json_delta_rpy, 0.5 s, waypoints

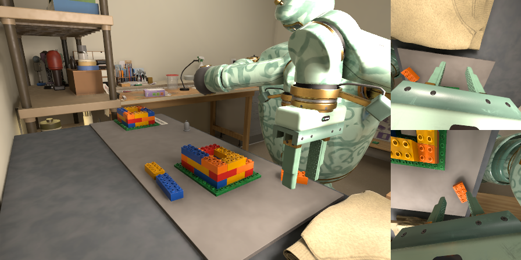R 365 134 87, -1 0 -100, -92 -39 1, 48. L 520 263 128, 0 0 -100, 100 -7 0, 48. Base. Camera 867 460 323, -53 -79 -30, -83 55 0

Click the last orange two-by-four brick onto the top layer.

{"right": {"position": {"x": -15.2, "y": 9.7, "z": -30.8}, "rotation": {"roll": 0.4, "pitch": 0.1, "yaw": 14.0}}, "left": {"position": {"x": -0.1, "y": 0.0, "z": 0.1}}}
